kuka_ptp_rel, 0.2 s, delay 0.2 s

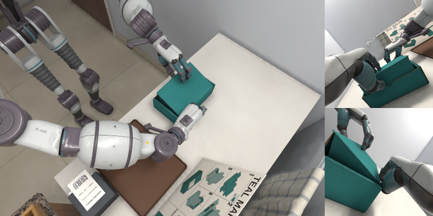R joints 83 21 -91 54 -17 40 79, 833 84 47, 11 56 -82, 16 80 57, 0, tips 20 52 152, 29 63 154, 7 61 153. L joints 28 36 -27 120 2 -51 38, 690 165 113, 49 -8 -87, -86 14 -49, 41, tips 22 -28 153, 30 -89 155, 6 -89 155. Torso joints 515. Base. Camera 914 -289 820, -25 37 -89, 83 55 0

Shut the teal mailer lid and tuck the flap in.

R: PTP_REL {A1 -0.01, A2 -0.01, A3 0.01, A4 -0.05, A5 0.01, A6 0.04, A7 -0.01}
L: PTP_REL {A1 4.20, A2 0.35, A3 -1.38, A4 -0.85, A5 7.03, A6 -7.80, A7 -2.05}
L: GRIP(38.4)
L: SET_thumb({thumb_x -0.9, thumb_y 1.2, thumb_z 0.1})
